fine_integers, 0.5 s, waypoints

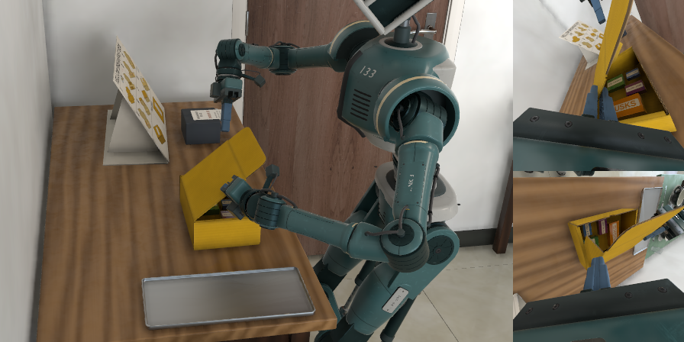R 426 -143 201, 11 55 -83, -17 83 53, 0. L 444 97 143, 33 -91 -24, -64 -3 -77, 6. Base. Camera 639 1604 976, -15 -88 -46, -99 15 4
42554,-14333,20103,-1980,28539,8443,0,44430,9709,14260,11189,-20467,18108,583,0,0,0

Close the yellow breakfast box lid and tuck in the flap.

40490,-5961,24852,-2443,27173,5938,0,44422,9696,13961,11375,-20407,18023,0,-17,-14,-2
